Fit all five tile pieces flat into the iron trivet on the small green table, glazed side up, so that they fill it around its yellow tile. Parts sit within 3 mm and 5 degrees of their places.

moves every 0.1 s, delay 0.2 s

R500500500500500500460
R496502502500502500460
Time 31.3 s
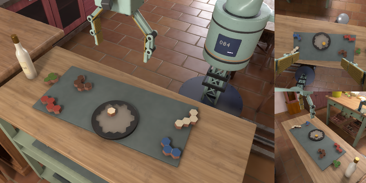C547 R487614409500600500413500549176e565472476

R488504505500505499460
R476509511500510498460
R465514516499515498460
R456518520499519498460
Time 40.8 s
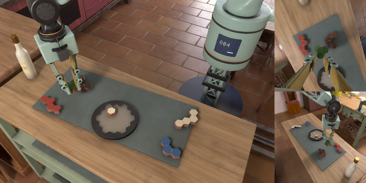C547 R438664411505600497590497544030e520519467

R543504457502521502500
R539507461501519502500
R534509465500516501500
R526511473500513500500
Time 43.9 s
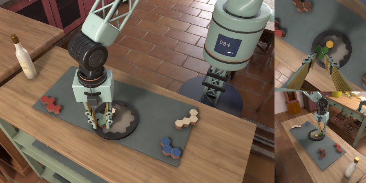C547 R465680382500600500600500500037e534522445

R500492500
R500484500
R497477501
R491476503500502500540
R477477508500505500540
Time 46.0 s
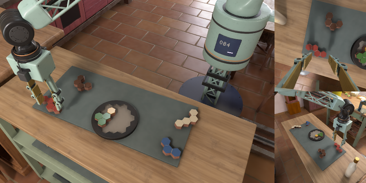C547 R411672402500600500594500466078e507551461

R500517499
R500521500
R500516500
R500509500
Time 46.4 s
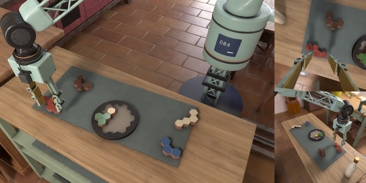C547 R411677402500600500594500466078e506554460

hold
hold
R500499500500500500481
hold
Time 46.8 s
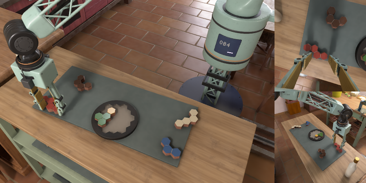C547 R411680402500600500594500466078e506555460

hold
hold
hold
hold
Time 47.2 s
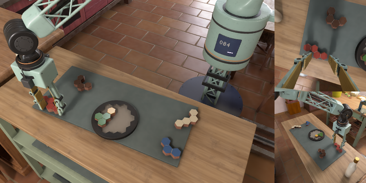C547 R411680402500600500594500466076e506555460

hold
hold
R500492500
R501483500500499500500
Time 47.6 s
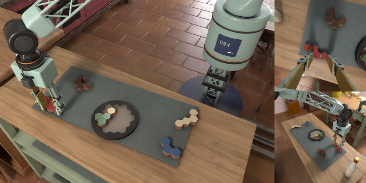C547 R411680402500600500594500466062e506555460

R510476498500494500500
R518477496501489500500
R515484497501491500500
R506493499
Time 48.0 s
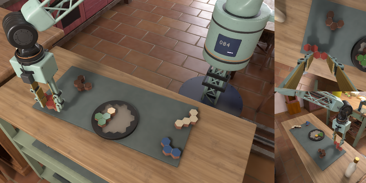C547 R415673402500600500597500474062e509547460

hold
hold
hold
hold
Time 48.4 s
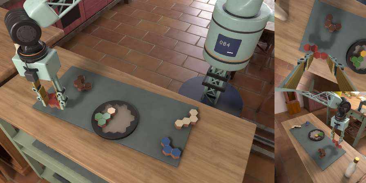C547 R416671401500600500597500477062e510545460

R507494499501496500500
R516489497501491500500
R531486494500484500500
R544486491500477500500
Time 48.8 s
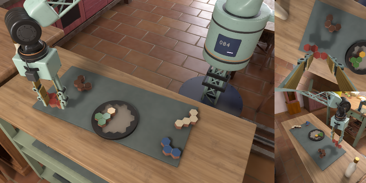C547 R419669401500600500599500484062e512541460

R555488489501473500500
R559491489501471499500
R559495489501469498500
R559497489502469498500
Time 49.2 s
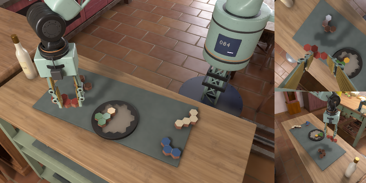C547 R441665396498600499597502522062e525521457

R559499488502470498500
R558502488501470498500
R553506490501472498500
R547508491501476498500
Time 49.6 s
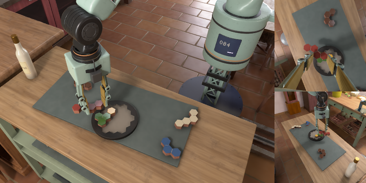C547 R466665391498600500577502563062e539509453

R537512493501481498500
R527514495501486498500
R516515496500491498500
R507512498
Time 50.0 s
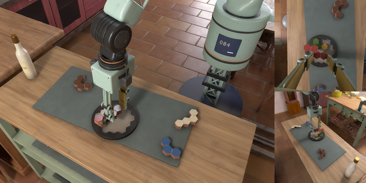C547 R483669388498600500555500584062e546505449

R502507500500499499500
hold
hold
hold
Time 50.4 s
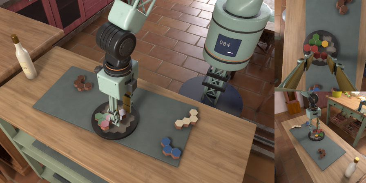C547 R485673387500600501552499586062e545507447

R500500500
R500502500499500500500
R500504500
R500506500
R500507500
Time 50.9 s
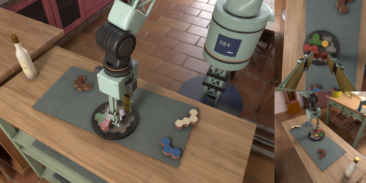C547 R485674387500600500552500586062e545507447

R500508500
R500508500
R500507500
R500505500
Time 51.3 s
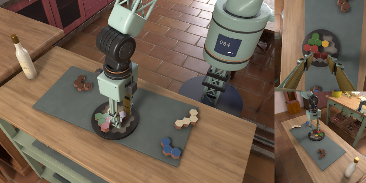C547 R485677387500600500552500586062e544509446

R499504500
hold
hold
hold
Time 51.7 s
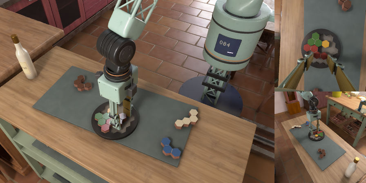C547 R485679387500600500552500586062e543511446

R500501500500500500510
R500501500500500500507
hold
R500500500
hold
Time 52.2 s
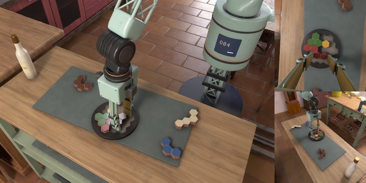C547 R485679387500600500552500586069e543511446

hold
hold
R500492500
R501483499500499500500
R505476497500495500500
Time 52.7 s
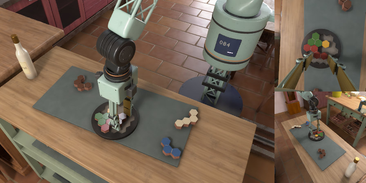C547 R485679387500600500552500586069e544510446

R510475493500490500510
R520478485500479500500
R529482478500469500500
R534489473501464500500
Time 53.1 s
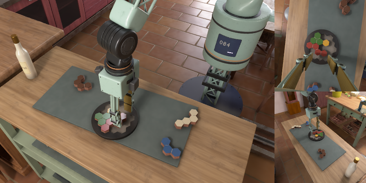C547 R487669385500600499542501591075e549503447

R535492473501463500500
R536495472500463500500
R536498473500462499500
R536501473500462499500
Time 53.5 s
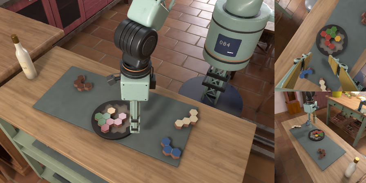C547 R502664373499600500489500599079e560501441

R535503473500462499500
R535506473500463499500
R534508474500465499500
R530511478499469499500
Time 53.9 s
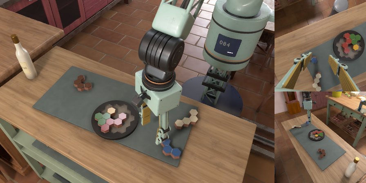C547 R517665361499600500437499577079e568502433

R524513483499475499500
R515514490499485499500
R507514494499492499500
R502507498
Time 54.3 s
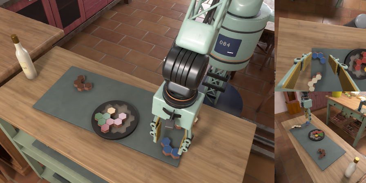C547 R529670353499600501410499544079e573506427

R501502499
hold
hold
R500509500500500500500
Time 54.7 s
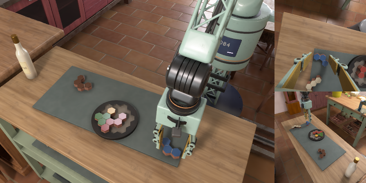C547 R530672352500600500408500540079e573507426

R500517500
R500521500
R500516500
R500508500
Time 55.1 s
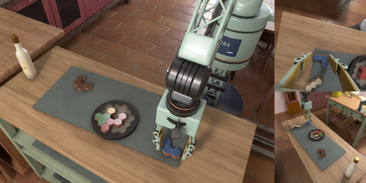C547 R530677352500600500408500540079e572510424

R500503500
hold
R500500500500500500480
hold
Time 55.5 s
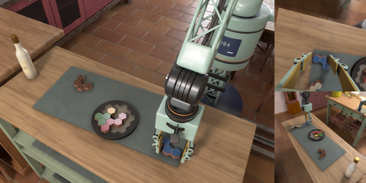C547 R530680352500600500408500540079e571512423

hold
hold
hold
hold
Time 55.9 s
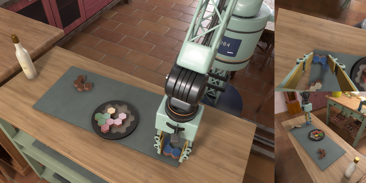C547 R530680352500600500408500540062e571512423

hold
hold
R500492500
R499483501500499500500
R492476506500493500500
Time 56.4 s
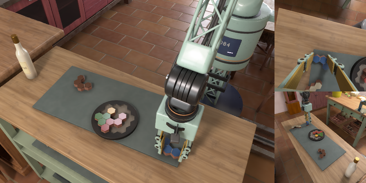C547 R530680352500600500408500540062e572511424

R485477509500488500500
R488486507
R496494503501497500500
hold
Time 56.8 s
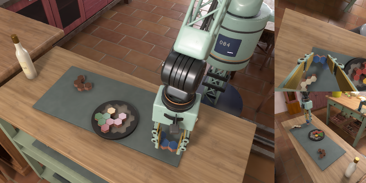C547 R526671354500600499404500530062e571506429

hold
R495494503500496500500
R489489507500489500500
R479488514500479500500
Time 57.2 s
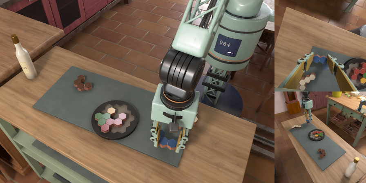C547 R525670355500600500404500526062e571505429

R471491519500471500500
R465495523500467500500
R465496523500465500500
R466499523501465500500
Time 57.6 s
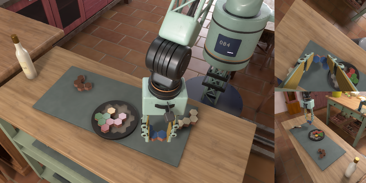C547 R514666363500600500401500487062e565503435

R466501523501465501500
R467503522501466501500
R468506521501468501500
R472509518501472501500
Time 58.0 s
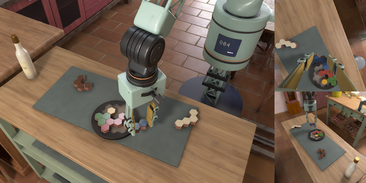C547 R500666373500600500421500439062e556504441

R478510515500477501500
R485511510500485501500
R491511506501492501500
R496508502501496501500
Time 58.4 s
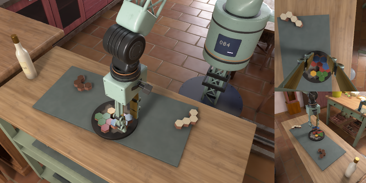C547 R490671379500600500446500416062e549507444

hold
hold
hold
hold
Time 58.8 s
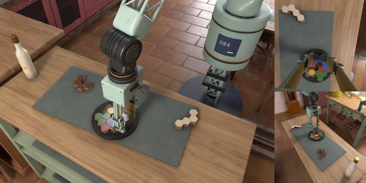C547 R489673380500600501449500414062e548508443

R500501500
R500503500499500500500
R500505500
R500506500
R500507499
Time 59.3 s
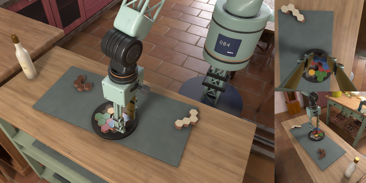C547 R489674380500600500449500414062e548509443

R500508500
R500507500
R500507500
R500505500
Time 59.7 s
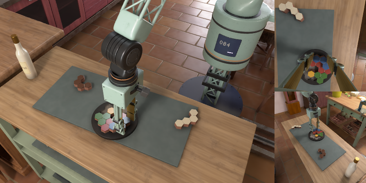C547 R489677380500600500449500414062e547511442

R500504500500501500500
hold
hold
R500501500500500500507
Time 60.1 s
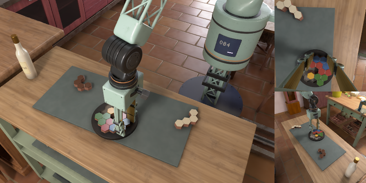C547 R489679380500600500448500414062e547512441

hold
hold
hold
hold
hold
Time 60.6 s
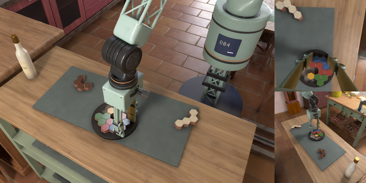C547 R489679380500600500448500414069e546512441

R500492500
R499484500
R497476503
R492475509500499500510
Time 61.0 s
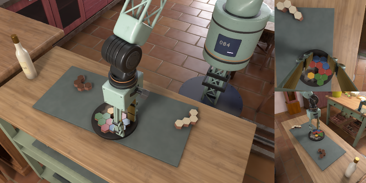C547 R489676380500600500448500414069e547510442

R480476522500498500500
R468479534500497500500
R461484542500497499500
R459489545500497499500
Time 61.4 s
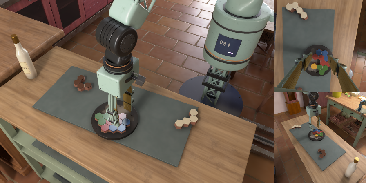C547 R481666388499600500451499413079e546504451

R457493545501497500500
R457496546501496500500
R457499546501496501500
R457501547501496501500
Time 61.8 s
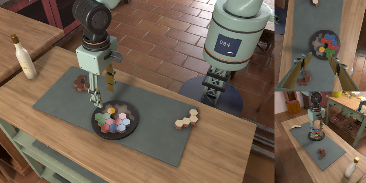C547 R463662408501600499455500411079e536503463

R457502546501497501500
R457505546501497501500
R459509545501496501500
R461511542501496501500
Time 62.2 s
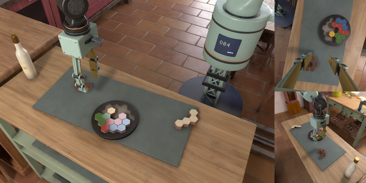C547 R445663428501600499460500408079e525506475

R467514536
R475516528501498502500
R485516516
R492513507
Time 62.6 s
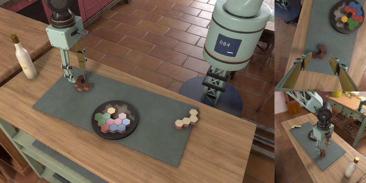C547 R431669444501600499465500406079e515513484

R498508501
R500502500
hold
hold
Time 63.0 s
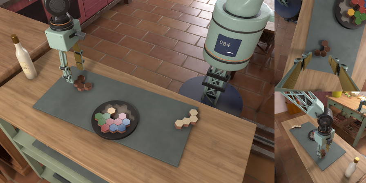C547 R429672446500600500465500406079e513515485

R500509499
R500517499
R500521499
R501516500
